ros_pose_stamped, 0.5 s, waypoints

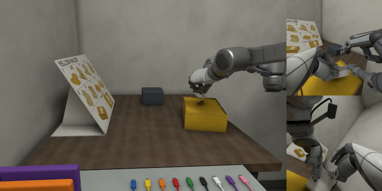R 606 -28 194, 72 -23 -66, 64 -17 75, 28, tips 15 29 134, 26 73 135, 6 72 135, -11 44 71. L 632 -5 134, -26 -60 -75, -89 44 -5, 0, tips 17 -43 134, 26 -54 135, 6 -56 135, -11 -46 60. Base. Camera 799 795 315, 10 -96 -26, -99 -10 1
right_pose: {position: {x: 0.6057, y: -0.0279, z: 0.1943}, orientation: {x: 0.726, y: 0.551, z: 0.237, w: 0.337}}
right_gripper: {position: 0.0276}
right_thumb: {thumb_x: 0.0150, thumb_y: 0.0287, thumb_z: 0.1341}
right_index: {index_x: 0.0260, index_y: 0.0726, index_z: 0.1355}
right_middle: {middle_x: 0.0064, middle_y: 0.0724, middle_z: 0.1353}
right_ring: {ring_x: -0.0107, ring_y: 0.0437, ring_z: 0.0713}
left_pose: {position: {x: 0.6316, y: -0.0055, z: 0.1337}, orientation: {x: 0.486, y: -0.800, z: 0.204, w: 0.286}}
left_gripper: {position: 0.0000}
left_thumb: {thumb_x: 0.0174, thumb_y: -0.0432, thumb_z: 0.1339}
left_index: {index_x: 0.0264, index_y: -0.0536, index_z: 0.1355}
left_middle: {middle_x: 0.0062, middle_y: -0.0559, middle_z: 0.1350}
left_ring: {ring_x: -0.0110, ring_y: -0.0464, ring_z: 0.0600}
base: {forward: 0.0000, left: 0.0000, turn_left: 0.000}

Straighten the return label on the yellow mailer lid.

right_pose: {position: {x: 0.6107, y: -0.0263, z: 0.1928}, orientation: {x: 0.801, y: 0.511, z: 0.169, w: 0.261}}
right_gripper: {position: 0.0273}
right_thumb: {thumb_x: 0.0148, thumb_y: 0.0290, thumb_z: 0.1341}
right_index: {index_x: 0.0260, index_y: 0.0724, index_z: 0.1355}
right_ring: {ring_x: -0.0107, ring_y: 0.0437, ring_z: 0.0714}
left_pose: {position: {x: 0.6314, y: -0.0054, z: 0.1334}, orientation: {x: 0.486, y: -0.800, z: 0.204, w: 0.287}}
left_thumb: {thumb_x: 0.0192, thumb_y: -0.0595, thumb_z: 0.1276}
left_index: {index_x: 0.0229, index_y: -0.0448, index_z: 0.1315}
left_middle: {middle_x: 0.0059, middle_y: -0.0502, middle_z: 0.1323}
left_ring: {ring_x: -0.0110, ring_y: -0.0458, ring_z: 0.0602}
